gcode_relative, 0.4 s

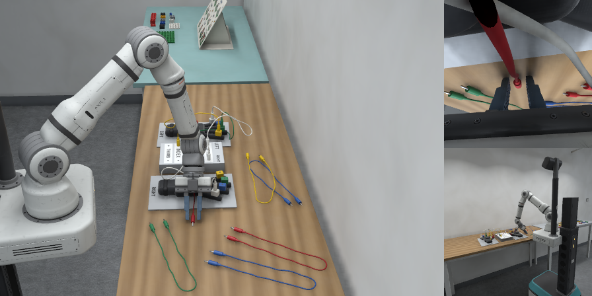R 463 19 16, -12 -58 -81, 98 -21 0, 25. Base. Camera 247 -1302 1051, 19 84 -51, 98 -22 1

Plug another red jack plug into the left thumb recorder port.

G91 G1 X0.0 Y0.0 Z0.0 A0.0 B0.0 C0.0 S0.0
